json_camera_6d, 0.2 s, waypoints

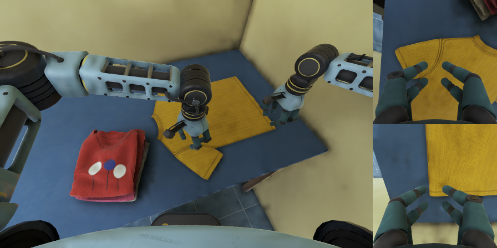R 311 -27 569, 0 56 83, -31 -79 53, 28, tips 19 -22 131, 19 22 131, -19 22 131, -19 -22 131. L 19 45 514, 0 56 83, -63 -64 43, 25, tips 19 21 130, 19 -21 130, -19 -21 130, -19 21 130. Base. Head 0 56. Camera 536, 0 -56 -83
{"right": {"position": [0.311, -0.027, 0.569], "rotation": [-0.950, 0.257, -0.174, -0.311, -0.790, 0.528], "gripper": 0.028, "thumb": [0.019, -0.022, 0.131], "index": [0.019, 0.022, 0.131], "middle": [-0.019, 0.022, 0.131], "ring": [-0.019, -0.022, 0.131]}, "left": {"position": [0.019, 0.045, 0.514], "rotation": [-0.776, 0.526, -0.349, -0.631, -0.643, 0.434], "gripper": 0.025, "thumb": [0.019, 0.021, 0.130], "index": [0.019, -0.021, 0.130], "middle": [-0.019, -0.021, 0.130], "ring": [-0.019, 0.021, 0.130]}, "base": [0.000, 0.000, 0.000], "head": [0.000, 0.978]}

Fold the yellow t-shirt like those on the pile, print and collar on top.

{"right": {"position": [0.317, -0.026, 0.578], "rotation": [-0.950, 0.260, -0.174, -0.313, -0.790, 0.527], "gripper": 0.028, "thumb": [0.019, -0.022, 0.131], "index": [0.019, 0.022, 0.131], "middle": [-0.019, 0.022, 0.131], "ring": [-0.019, -0.022, 0.131]}, "left": {"position": [0.043, 0.076, 0.502], "rotation": [-0.699, 0.595, -0.396, -0.715, -0.579, 0.392], "gripper": 0.027, "thumb": [0.019, 0.022, 0.131], "index": [0.019, -0.022, 0.131], "middle": [-0.019, -0.023, 0.131], "ring": [-0.019, 0.022, 0.131]}, "base": [0.000, 0.000, 0.000], "head": [0.000, 0.978]}
